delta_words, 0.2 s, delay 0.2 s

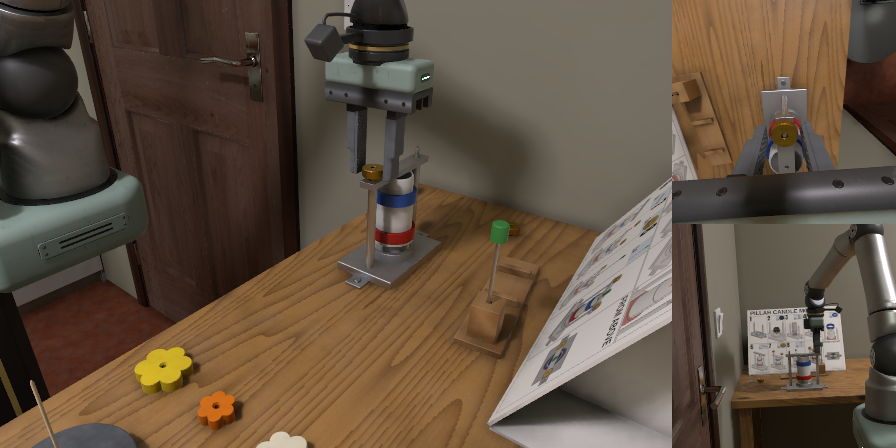R 46 197 535, 0 100 0, -81 0 59, 34. Camera 349, 0 46 89, 100 0 0

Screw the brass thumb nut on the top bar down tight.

R right 0 ccw 28 close 18
